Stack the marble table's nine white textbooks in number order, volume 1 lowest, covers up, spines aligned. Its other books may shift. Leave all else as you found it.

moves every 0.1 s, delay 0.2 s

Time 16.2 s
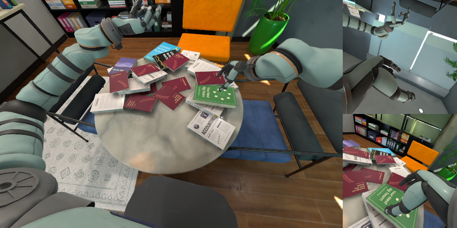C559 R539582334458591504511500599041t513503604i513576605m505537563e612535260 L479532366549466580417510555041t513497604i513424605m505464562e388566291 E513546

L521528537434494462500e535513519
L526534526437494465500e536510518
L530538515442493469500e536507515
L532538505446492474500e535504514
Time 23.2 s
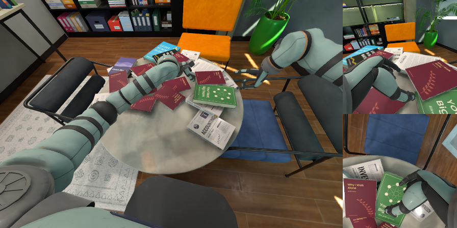C559 R565595347433554551535584457041t513503604i513576605m505537563e609548264 L517606372562578505509500400041t513497604i513424605m505464562e432585303 E513546

R506502502492514507500
R506502503492515507500
R506502502492515507500
R506502502492515507500
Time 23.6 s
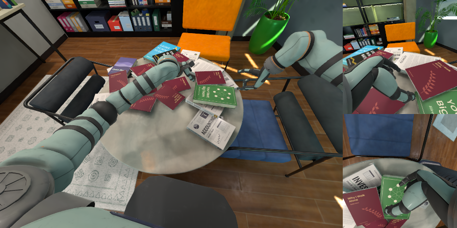C559 R568597349439553559514580441041t513503604i513576605m505537563e608550265 L517606372562578505509500400041t513497604i513424605m505464562e432585303 E513546

R506501502492515507500
R506501503493514507500
R505502503492514507500
R505503502492515507500
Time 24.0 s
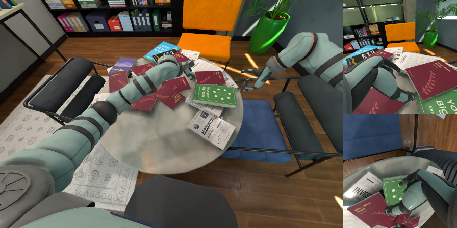C559 R571598351447555565490572431041t513503604i513576605m505537563e607552266 L517606372562578505509500400041t513497604i513424605m505464562e432585303 E513546

R506502502492515507500
R506501502492515507500
R506501502492515507500
R506502503493514507500
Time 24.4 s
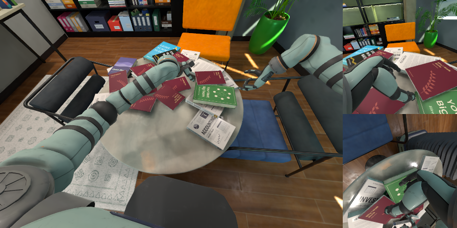C559 R575600352457558569466560428041t513503604i513576605m505537563e606554267 L517606372562578505509500400041t513497604i513424605m505464562e432585303 E513546

R505502503493514507500
R505502502492514506500
R505501502493513506500
R503500501495510505500
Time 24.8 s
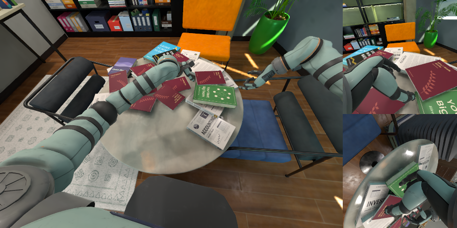C559 R578602354465562570445547431041t513503604i513576605m505537563e604556268 L517606372562578505509500400041t513497604i513424605m505464562e432585303 E513546

R502499500497506503500
R501498499499503501500
hold
hold
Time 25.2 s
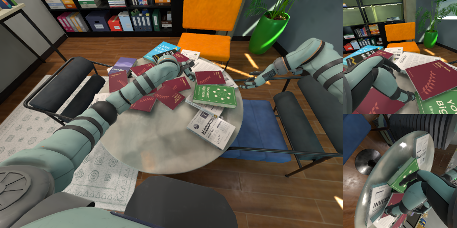C559 R580603355470565570433538436041t513503604i513576605m505537563e603557268 L517606372562578505509500400041t513497604i513424605m505464562e432585303 E513546

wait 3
R498498498
hold
hold
L499498497499502499500
L498498495497505499500
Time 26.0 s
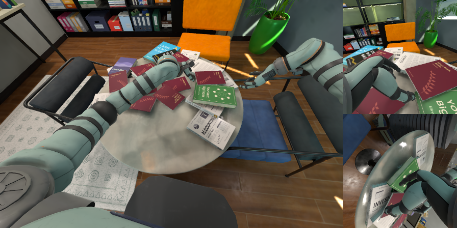C559 R580603355471565570433538437041t513503604i513576605m505537563e604557268 L517606372562578505509500400041t513497604i513424605m505464562e432585303 E513546

L497497493496508500500e494491505
L497497491495511500500
L496496489493513499500
L496496488492515499500
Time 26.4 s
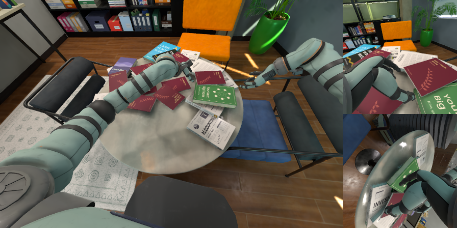C559 R580603355471565570433538437041t513503604i513576605m505537563e604557268 L517606370563578498502496400041t513497604i513424605m505464562e430584303 E513546

L497496488493515499500
L497496488493515499500
L497496487493515499500
L497496487492515499500
